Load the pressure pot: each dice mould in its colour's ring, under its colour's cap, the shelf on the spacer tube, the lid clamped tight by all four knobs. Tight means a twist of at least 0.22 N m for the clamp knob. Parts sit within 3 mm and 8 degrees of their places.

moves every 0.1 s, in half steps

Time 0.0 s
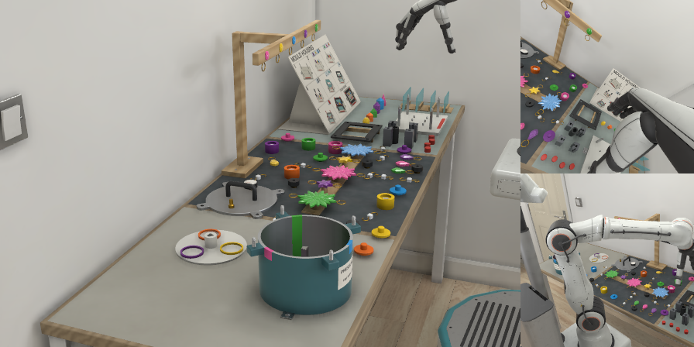C521 R630614806500600500411500545136t521485675i530648677m506649678r482650673l460647646e705540703

hold
Ri499500500m500498500
Ri497500500m500473498r500485502l500497502
Ri494500500m501437479r501441491l502469509
Ri493500499m502422446r502416458l509424494
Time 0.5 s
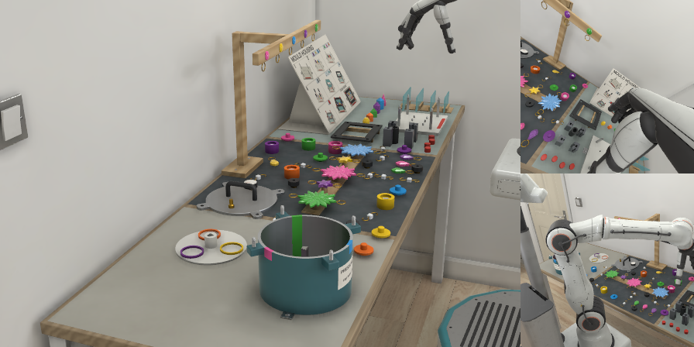C521 R630614806500600500411500545119t521485675i525648677m506602667r483610671l461628653e705540703

Rm503443438r503428424l511413455
Rm502475455r501466432l506444432
Rm501495482r501493463l502483450
R500500500m500498491r501500491l501500480
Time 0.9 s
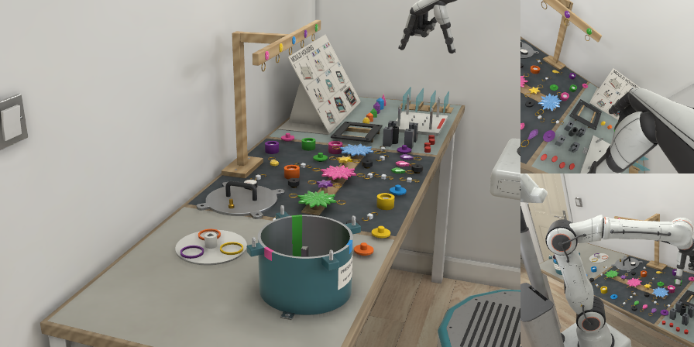C521 R630614806500600500411500545097t521484675i522643678m509562611r485557595l469554590e705540703

Rm500500494r501500498l501501495
Rl501502495 B500502500
Rl500501496 B502508500
B503517500
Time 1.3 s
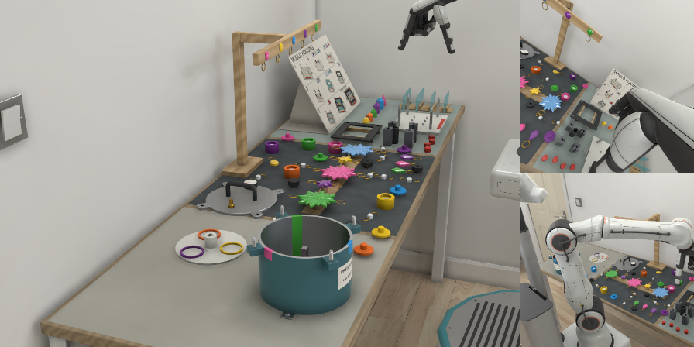C521 R629614805500600499411500545097t521484675i522643678m509562606r486557594l470556585e704540702

B505526500
R499498496 B506533500
B508540500
B509547501
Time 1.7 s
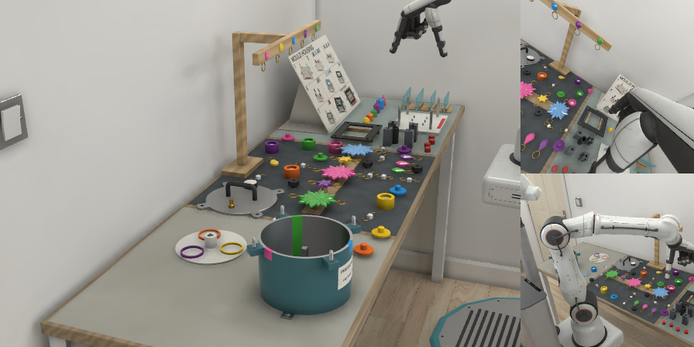C521 R621614794500600499411500545097t521484675i522643678m509562606r486557594l469555585e696540691

B510553501
B511558500
B513562500
B513565500
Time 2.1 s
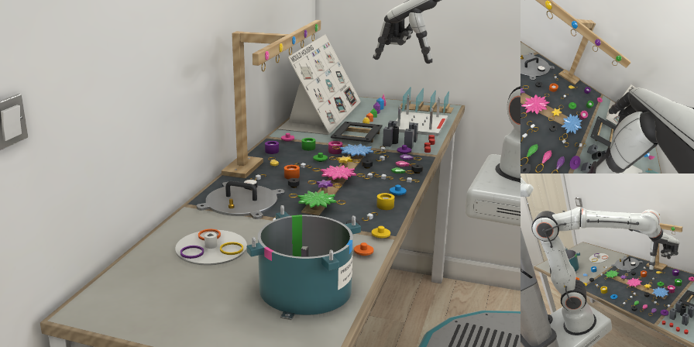C521 R602614771500600499411500545097t521484675i522643678m509562606r486557594l469555585e680540671

B513567501
B513569501
B513568500
B513567500
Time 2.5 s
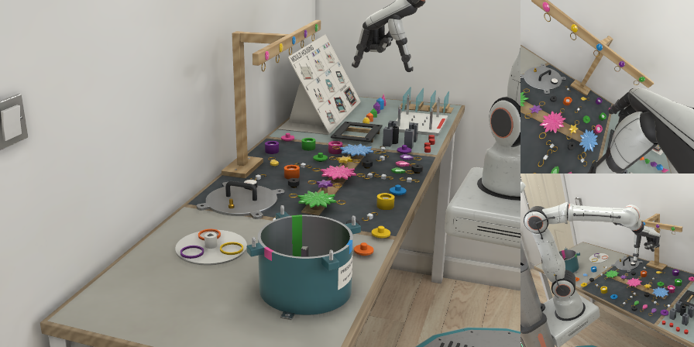C521 R586614749500600500411500545097t521484675i522643678m509562606r486557594l469555585e661540647

B512565500
B512564501
B511558501
B511553500
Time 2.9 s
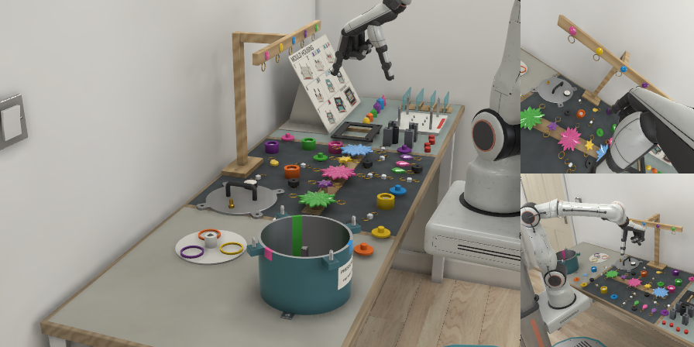C521 R567614725500600500411500545097t521484675i522643678m509562606r486557594l469555585e644540624

B510549500
B508543500
B506535500
B505527500
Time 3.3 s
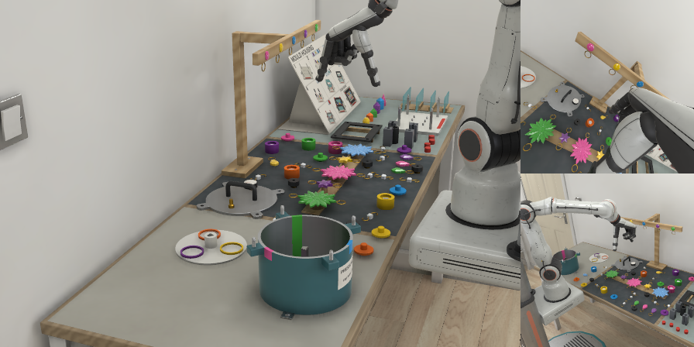C521 R556614711500600500411500545097t521484675i522643678m509562606r486557594l469555585e633540609

B504519500
B503511500
hold
hold
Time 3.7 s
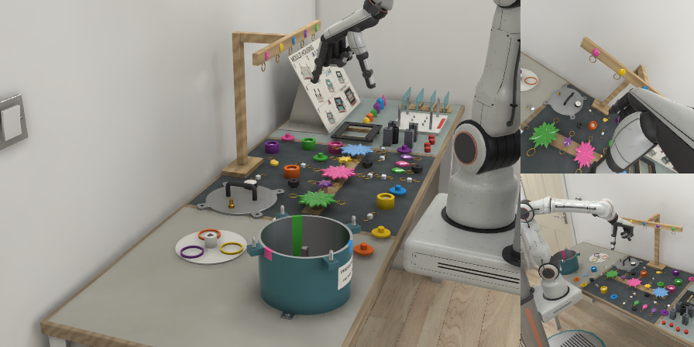C521 R553614707500600500411500545097t521484675i522643678m509562606r486557594l469555585e629540605

hold
hold
hold
R488516479496500491500t500504501i499497500
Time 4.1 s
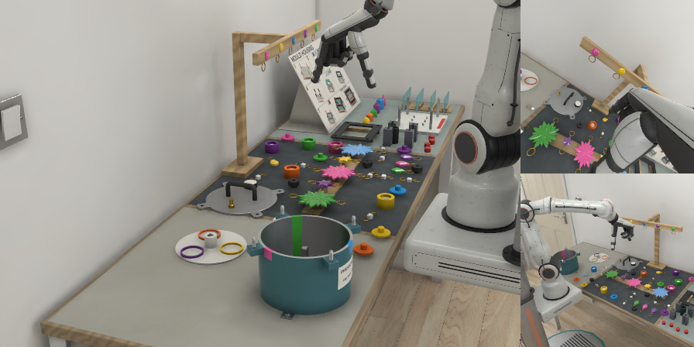C521 R553614707501600499411501545097t521484675i522643678m509562606r486557594l469555585e629540605

R476534456492502480500t500510501i499492500
R462550435488506469500t500514501i500492500
R454560422487510463500t500513500i500493498
R453562419487514461500t500512500i500493499
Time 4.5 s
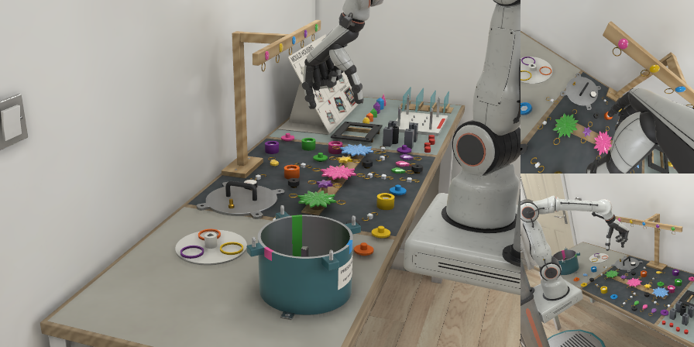C521 R547624694521597491415523548078t522498677i521633678m509562606r486557594l469555585e629539609

R453564417489518461500t500513500i500489500
R456560424495524464500t500513500i500487500
R460558427498530467500t500512500i500488500
R461556429502536470500t499500500i500500499
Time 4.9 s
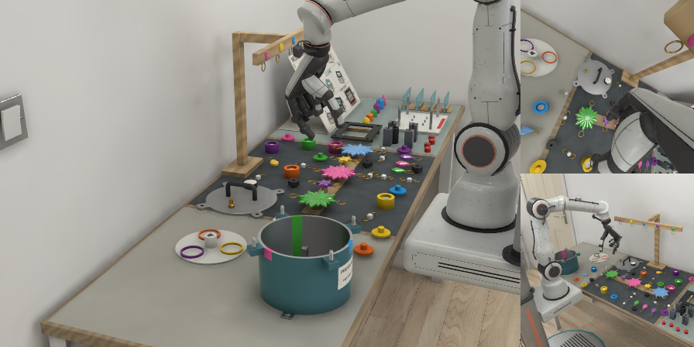C521 R539637677545587481435547560055t522513676i521618678m509562606r486557594l469555585e619539619

R461556429506540469500t500509500i500492500m500500498r500500498l501500498
R463554429512544472500t500501500i500497500m500500499r500500499l501500500
R465552432518548473500t500504500i500495500
R467552432523552476500t500505500i500494500l500501500
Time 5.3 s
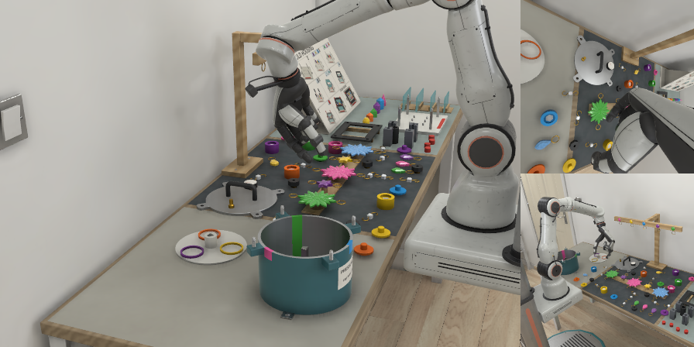C521 R531650659556578471476549584049t521518677i521613678m509562605r486557593l470555585e601542623

R466552434527554477500t501517498i501483498m500500496r500501497l500501497
R470550437530552482500t500501500i500499500m500500501r500500501l501500500
R473548442534550484500i500506500r500500501l500499501
R475550442535550487500m500500503
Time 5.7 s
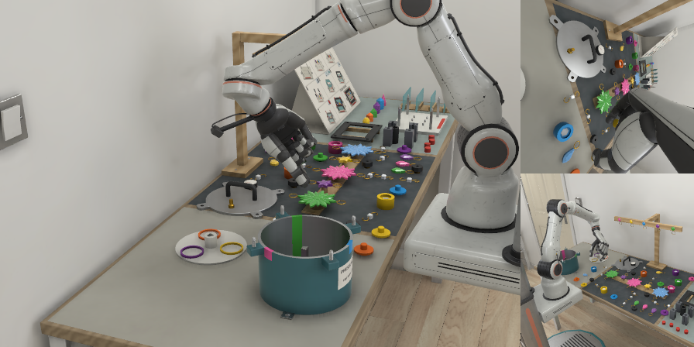C521 R524661645554578469517526595044t521521677i522611678m509562605r486557593l470555584e581550622

R474552444537548489500t500497500
R479558451535542491500
R483562462528534493500
R492562478517520497500
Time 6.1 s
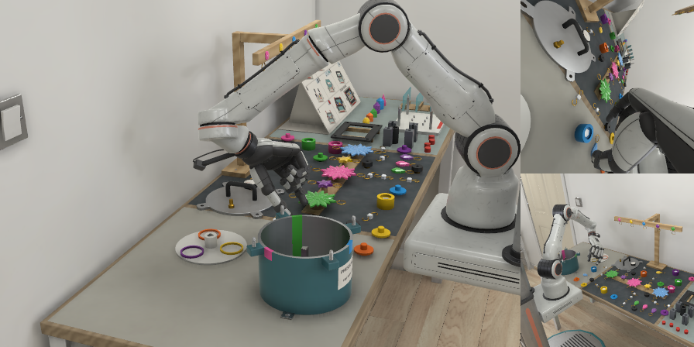C521 R519674636551583475545500589046t522520676i522613678m509562606r486557594l469555585e564562618

R499552494
R504532501
R502512502
hold
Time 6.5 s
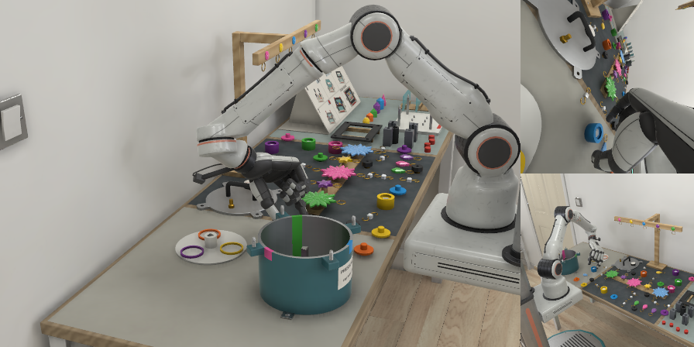C521 R519680635550583475546499589046t522520676i522613678m509562606r486557594l469555585e560566617

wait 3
R504498501
hold
R504496501
hold
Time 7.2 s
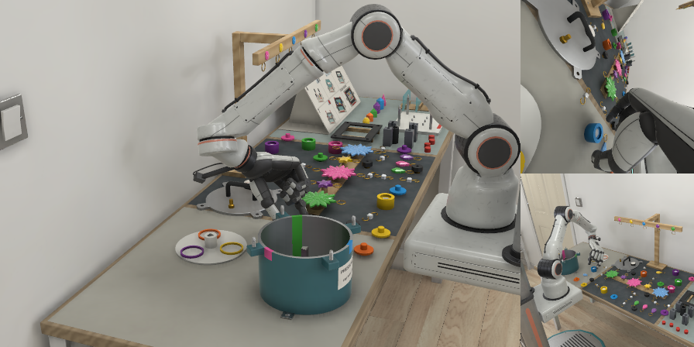C521 R519680635550583475546500589046t522520676i522613678m509562606r486557594l469555585e561565618

R504498503
hold
hold
hold
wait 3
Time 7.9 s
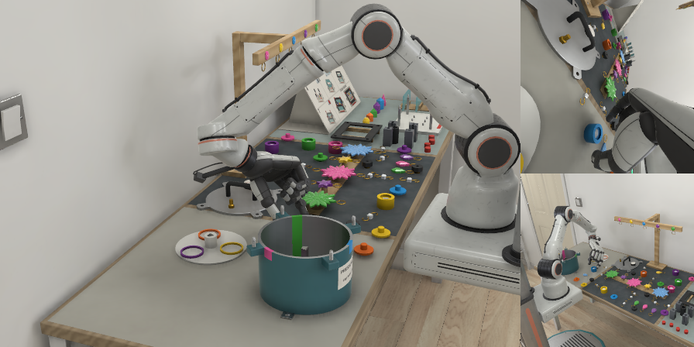C521 R519680636550583475546500589046t522520676i522613678m509562606r486557594l469555585e561565618

R508482502
R514472503
R518486504502502500500
R518510504
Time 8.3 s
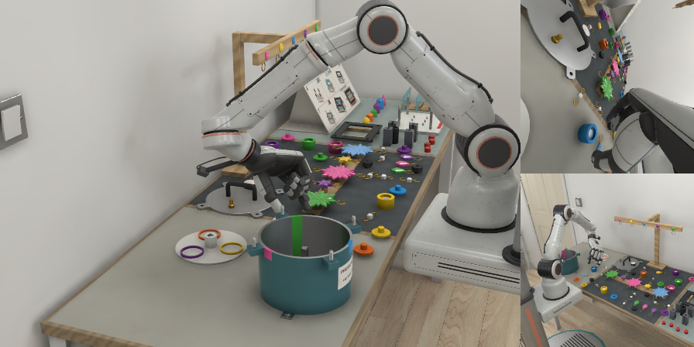C521 R522677636550583475546499589046t522520676i522613678m509562606r486557594l469555585e563563618

R512516502
hold
R502500500
R502500500
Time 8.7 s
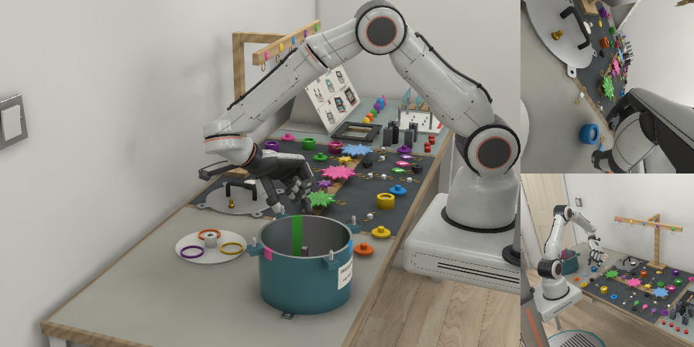C521 R522679636550583475546499589046t522520676i522613678m509562606r486557594l469555585e563563618

hold
hold
R498504500
R492508500498500502500
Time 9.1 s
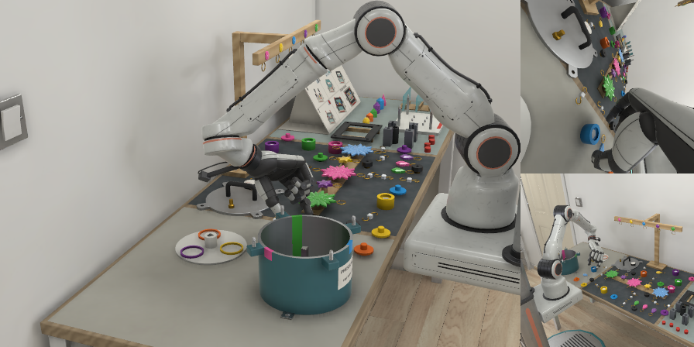C521 R522680636550583475546499589046t522520676i522613678m509562606r486557594l469555585e562564618

R494506501
hold
hold
R502512502t500505500i500497500
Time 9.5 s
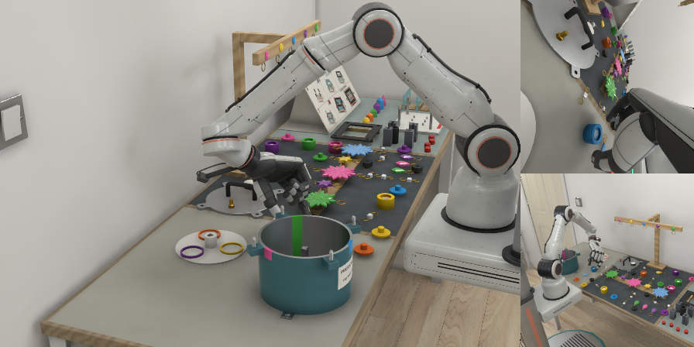C521 R521681636550583474546500589046t522520676i522613678m509562606r486557594l469555585e562564618

R502526502t500510500i500492500
R502528500t500514500i500488500
R502520498t500512500i500489500
R502510500t500510500i500489500
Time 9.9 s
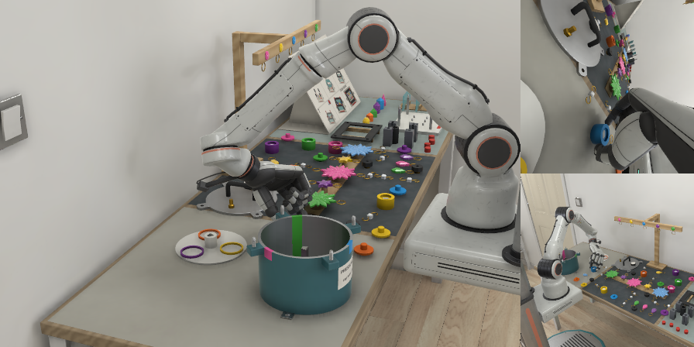C521 R521687636550583474546500589026t521534677i522601678m509562605r486557594l469555585e559567618

Rt500509500i500489500
Rt500496500i500490500
Rt501503499i500497499m500500499r500500499l501501499
Rt501510497i501493497m500500496r500500496l501501497
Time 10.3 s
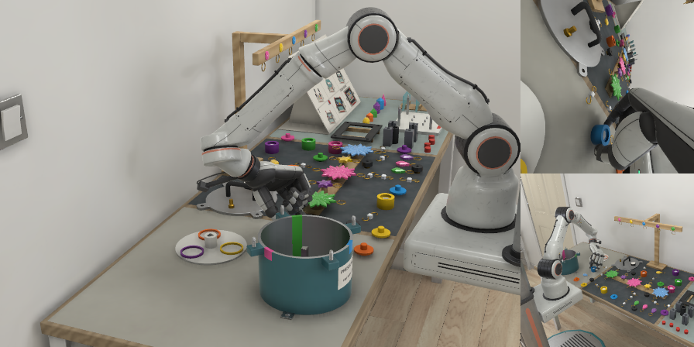C521 R521687636550583474546500589025t521533677i522596678m509562605r486557593l470556584e559567618

Rt502518496i502491497m500499495l501501496
Rt502516497m500500495r500500496l501501496
Ri501487497m500500495r500500496l501501496
Rm500500496r500500496
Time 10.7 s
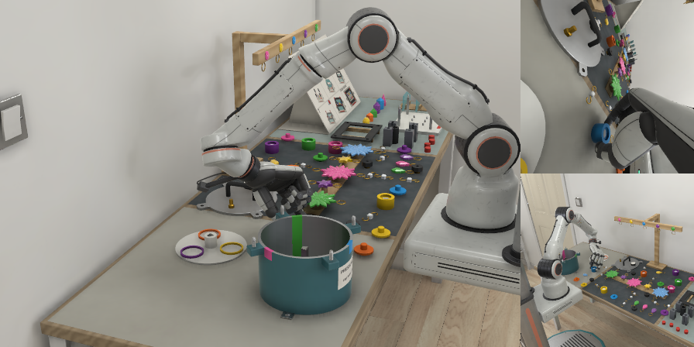C521 R521687636550583474546500589021t522537676i522597678m509562599r486557588l470557580e559567618

Rm500500496r500501496l500501497
R504494501t501513497m500500496r500501496l500501497
R504470501m500500496r500501496l500501497
R503442496m500500496r500501496l500501497
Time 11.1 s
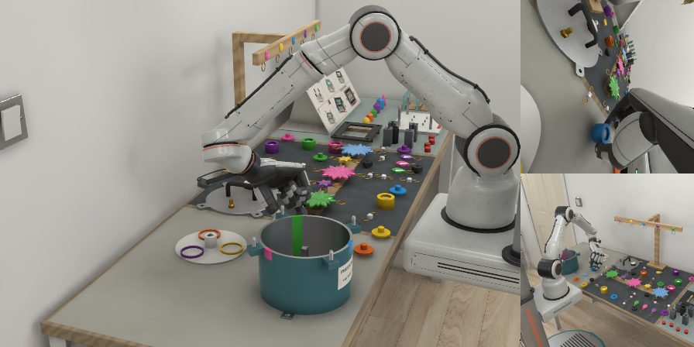C521 R521683636549583474546500589021t522537676i521597677m509562593r486558583l470558575e560566618

R505422483500496500500m500501496l500501497
R511416464500494500500r499502498
R516412438500490498500
R522408419500488498500t500513497m500502499r499502499
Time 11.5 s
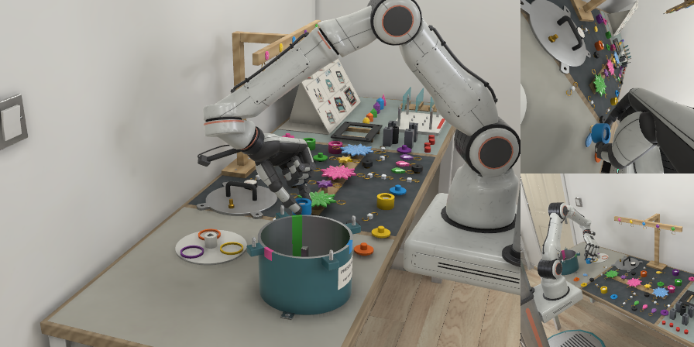C521 R523664626550583477541500591022t522537676i521597677m509563590r486559580l469559573e569558614

R525414403500488498500
R529424396500488498500
R528440389498490498500
R525454383498492498500
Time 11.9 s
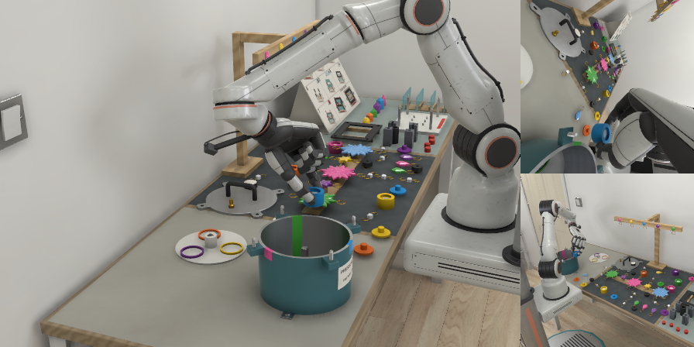C521 R529649604551584482534499594022t521537676i521597677m509564589r486560580l469559573e580551606

R525474376498494498500
R523490374496494497500
R521506384
R518522402498500498500
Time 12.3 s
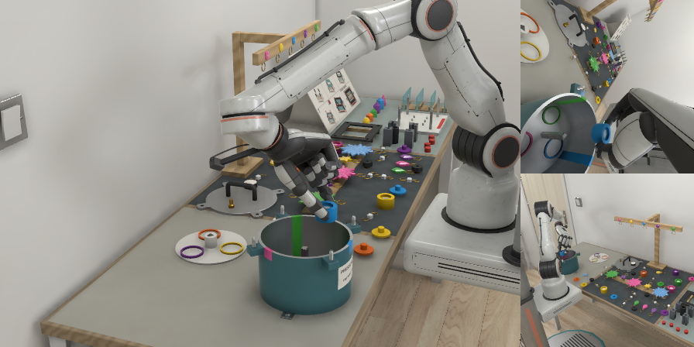C521 R533648578553583485530499595022t521537676i521597677m509564589r486560580l469559573e581552597

R514536429498500498500
R507548463
R502554488
R500552498
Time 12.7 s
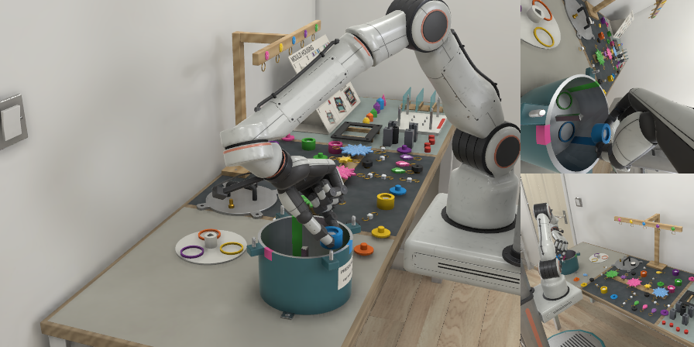C521 R535657571554583485529498596022t521537676i521597677m509564589r486560580l469559573e577556591

R502534500
R502512502498500502500
hold
hold
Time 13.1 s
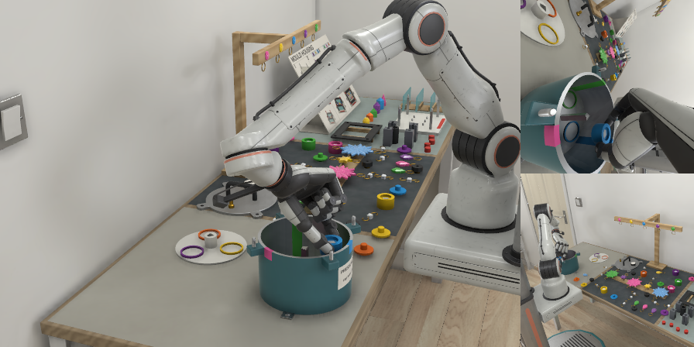C521 R535662571554583484529499596022t521537676i521597677m509564589r486560580l469559573e575558590

hold
R500518500
R500538502498500502500
R499552504
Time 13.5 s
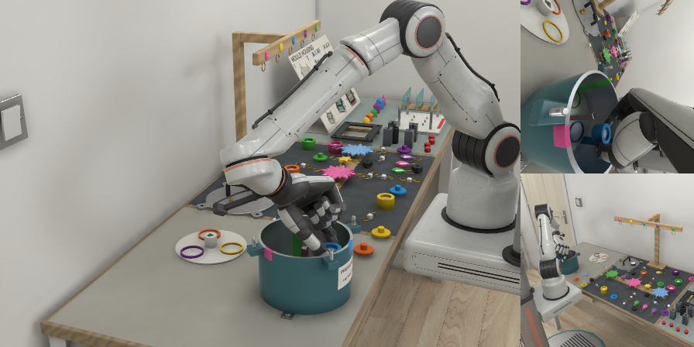C521 R534668571554583483529500596022t521537676i521597677m509564589r486560580l469559573e574559590

R499556504
R500560502
R500556500
R502544500
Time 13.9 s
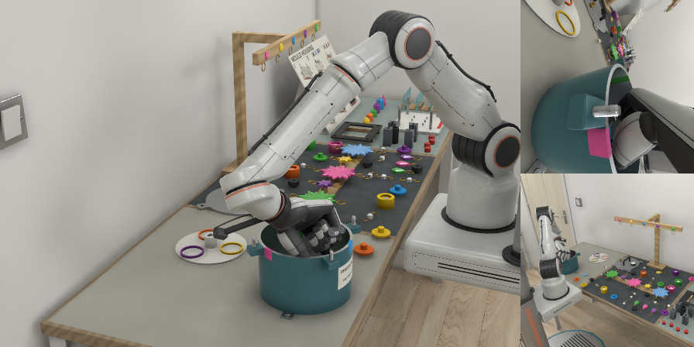C521 R534681571554583483529500596022t521537676i521597677m509564589r486560580l469559573e569564587

R502532502
R500516502
R502504500
hold
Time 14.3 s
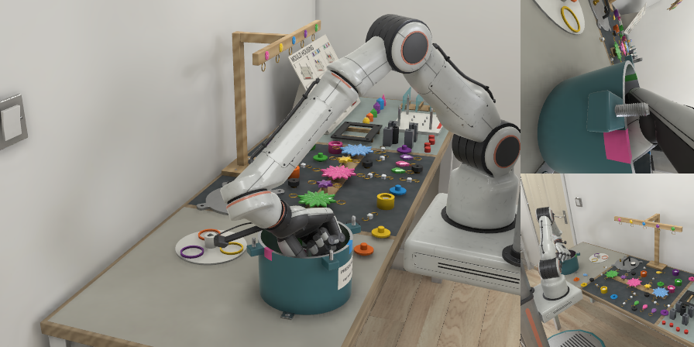C521 R534684571553583483529500596022t521537676i521597677m509564589r486560580l469559573e568565586

R502500500500500502500
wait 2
Rt500509498i502490498r500501499
Rt500503499i501496499
Rt500499500i500501500r500499500
Rt500499500i500501500r500499500
Rt500498500i500502500
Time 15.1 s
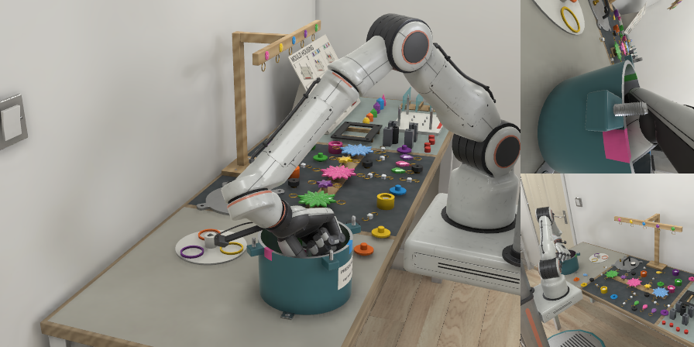C521 R534684571553583483529501596026t520535676i521600678m509564589r486560580l469559573e568565587

R502498502t500498500i500502500
Rt501497500i500503500
Ri500502500
Rt501497500i500501500m500499505r500499502l501498503
Rm500498510r500499505l500499505
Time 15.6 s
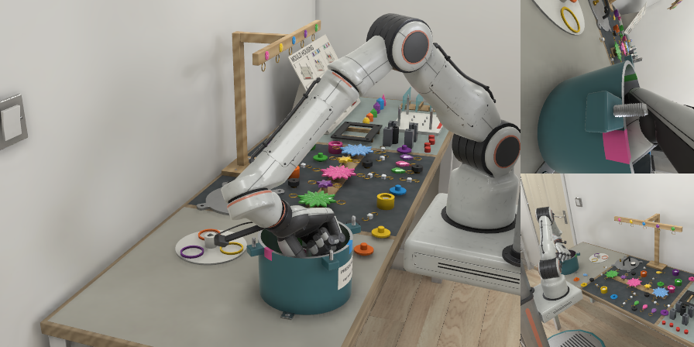C521 R534684571553583483529501596030t521532676i521602678m509564590r486559580l469559573e568565587

R502494500m500497511r500499505l501496506
R502468500t500499501m500499510r500499509l501498507
R502438500i500501501m500500503r500499507l501499506
R502418500m500500503r500499506l501500505
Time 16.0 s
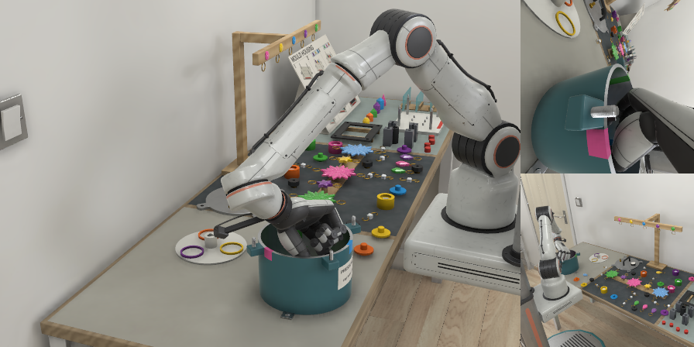C521 R534677571553583483530501596031t521530677i521603678m509562602r486557590l470555581e570562588

R502408500m500500503r500500503
R502408500i500499500r500500502
R503412505l500500501
R509430524r500500501
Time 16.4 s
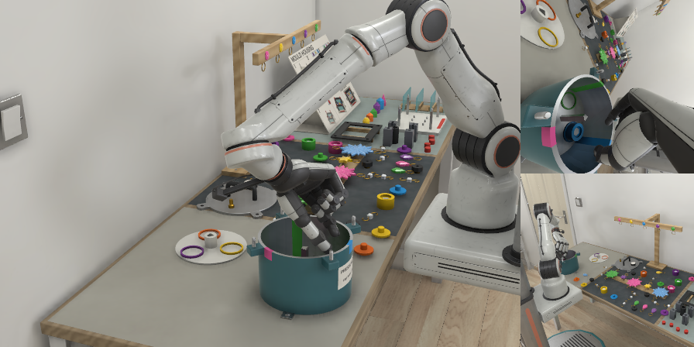C521 R534658571552584483530501596031t521530677i521604678m509561605r486557593l470555584e578556592

R517450548503500496500
R529470581503502495500
R537484609503506495500
R544494625503506495500
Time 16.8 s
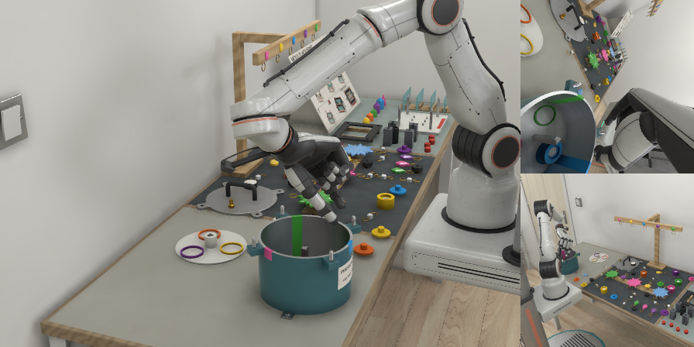C521 R539650588553583482532500595031t521530677i521603678m509561605r486557594l470555585e585549600

R549502624505504495500
R555508623505504495500
R557512624503504496500
R559514622503502496500
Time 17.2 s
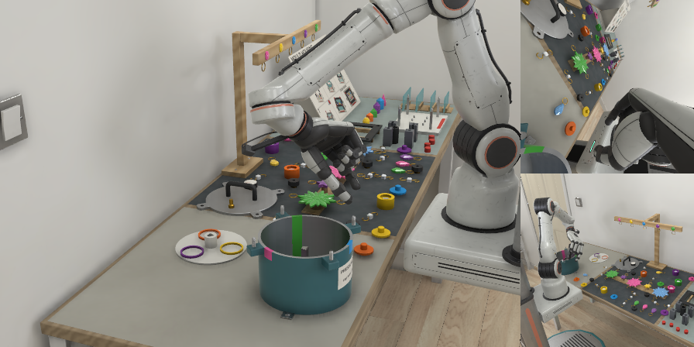C521 R550652614554582480536498593031t521530677i521603678m509561605r486557594l470555585e595544610

R559516622503502496500
R560518620505504497500
R561518622505504497500
R563518623504502499500
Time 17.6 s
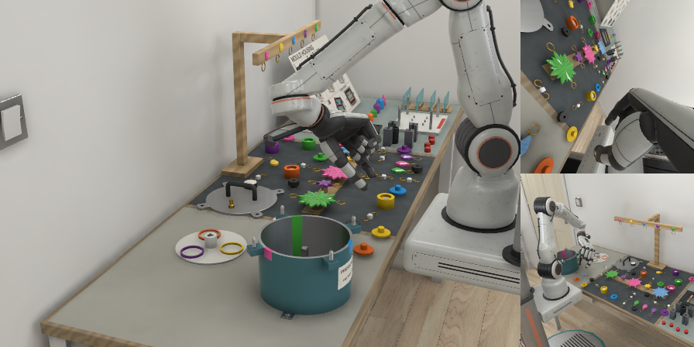C521 R561655637555581479539498592031t521530677i521603678m509561605r486557594l470555585e602542617

R563518623504502499500
R562518618504504499500
R560518618506504501500
R562520620506502501500
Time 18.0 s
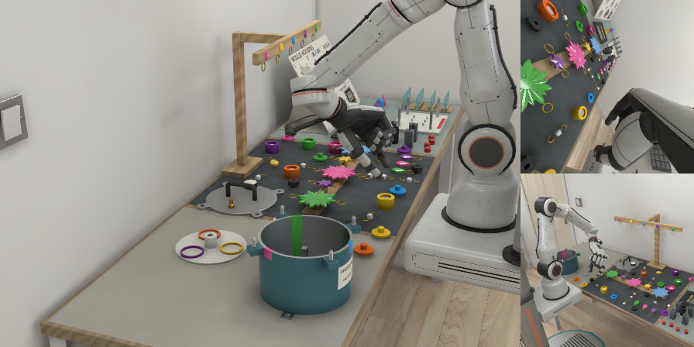C521 R576660666554581476543498590031t521530677i521603678m509561605r486557594l470555585e606541622

R562522618506502501500
R564528619506502501500
R559532612508502502500
R547540591
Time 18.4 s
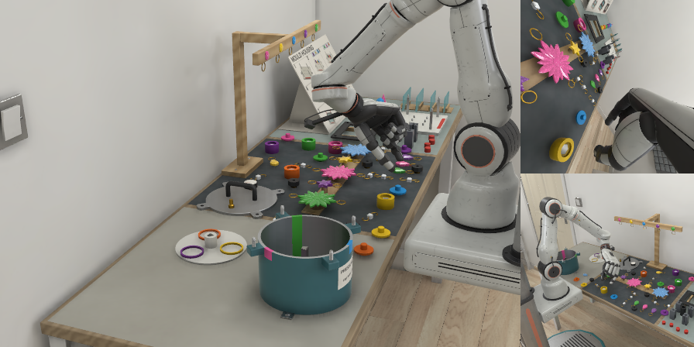C521 R587665688552581475546498589031t521530677i521603678m509561605r486557594l470555585e605542630

R532546564506498501500
R518552534
R508552512504498501500
R502536500
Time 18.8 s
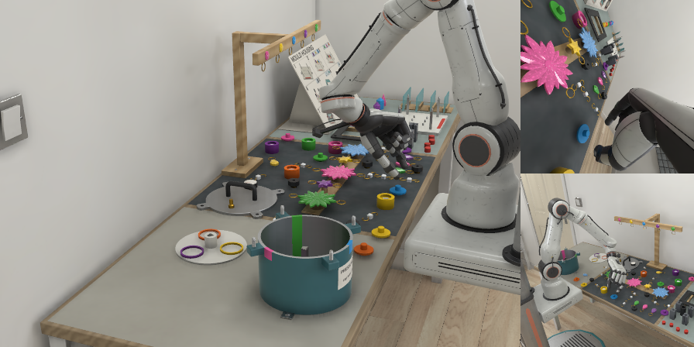C521 R593676700552582476546497589031t521530677i521603678m509561605r486557594l470555585e600545638

R500516500
hold
hold
hold
hold
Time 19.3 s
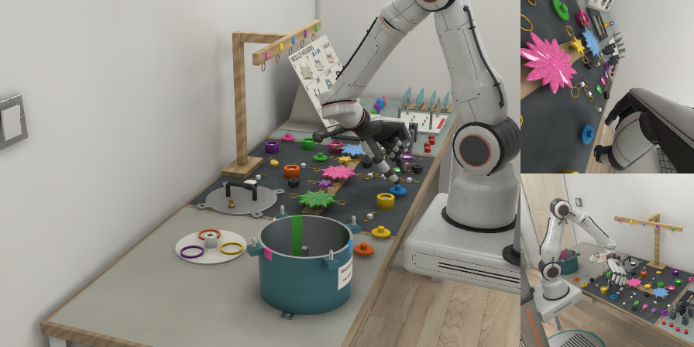C521 R593678700552583477546496589031t521530677i521603678m509561605r486557594l470555585e599546638

hold
R500500498
hold
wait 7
R500516498t500506500i500493500
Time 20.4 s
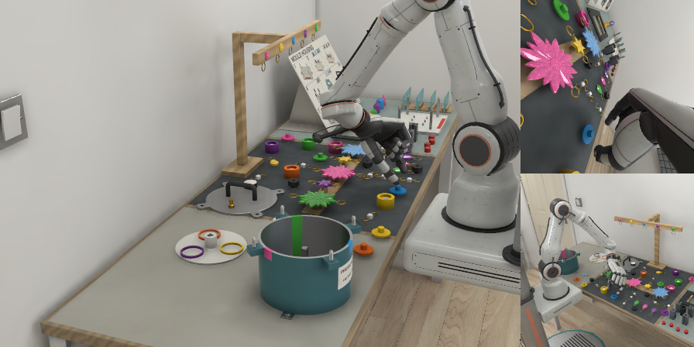C521 R593679700551583477546496589031t521530677i521603678m509561605r486557594l470555585e599546638

R500534498t500512500i500488500
R502536500t500513500i500486500
R502526500t500512500i501486500
R502514500t500512500
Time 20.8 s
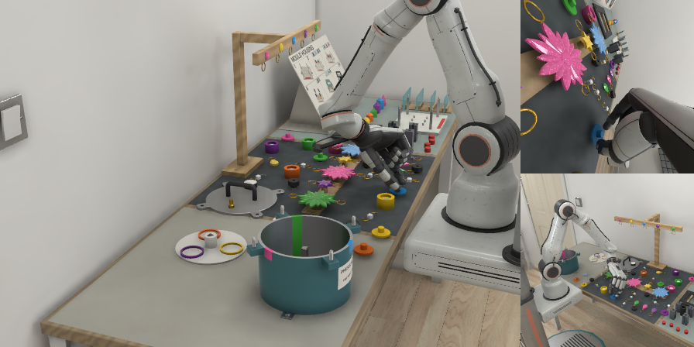C521 R593686700552582477546496589008t521545677i522587679m509561605r486557594l470555585e594548642

R500504498t500504500i501493500
Rt500505500i500495500
Rt501502499i501495499
R502500500t501505498i501494498m500500496r500500497l501501497
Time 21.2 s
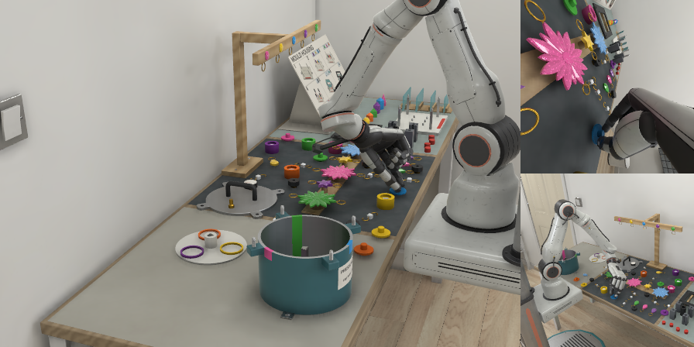C521 R593686700552583477546496589001t521549677i523582679m509562605r486557594l470555585e594548642

Rt501504498i501495498r500500496l501501496
Rt500506499i500495499m500500495r500500496
R500500500502500500500m500500496r500500496l500500497
Rm500500496r500501497l500501497
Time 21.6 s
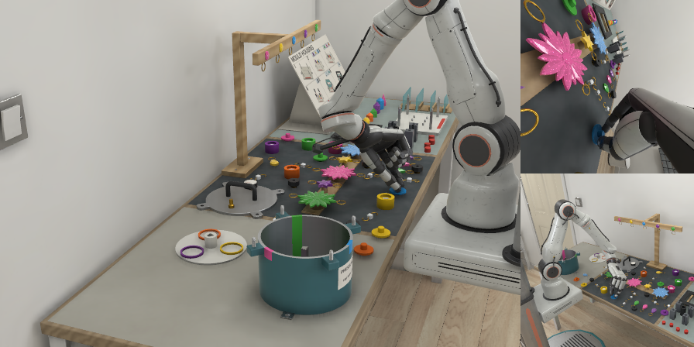C521 R593686700551583477546496589000t521550677i522581679m509562600r486557589l470556581e594548642

hold
hold
R502472498t501504499i501496499
R501444496t501503499i500497499m500500501r499500501l500499501
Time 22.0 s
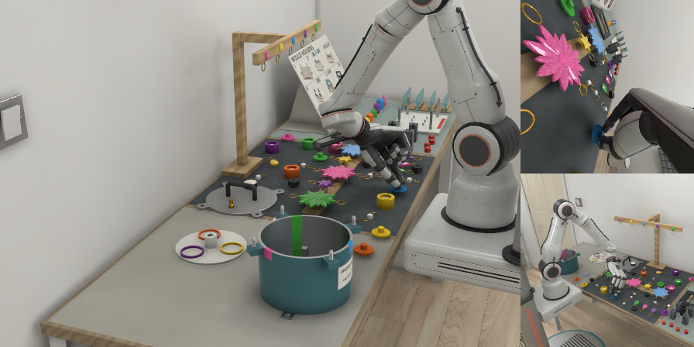C521 R593684700552583478546495589000t521550677i522581679m509562598r486558587l470557578e595548641

R493434482m500500502r499500502l501499502
R483440464m500500503
R466446434498498500500t500502499i500498499r500500502l501500502
R453450407m500500502r500500502
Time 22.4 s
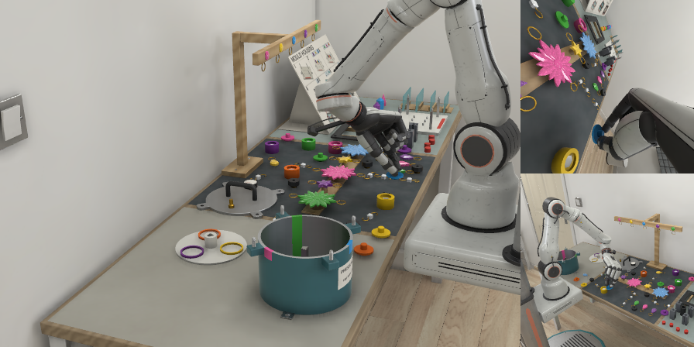C521 R588670690551583479545495589000t521550677i522581679m509562601r486558589l470556581e603543631

R446456391498498500500m500500502l500500502
R445462387498498500500t501505499i501496499
R443466385496496499500t501506499i501494499m500500498r500500498l500500498
R443468387496496499500m500500496r500500496l501501497
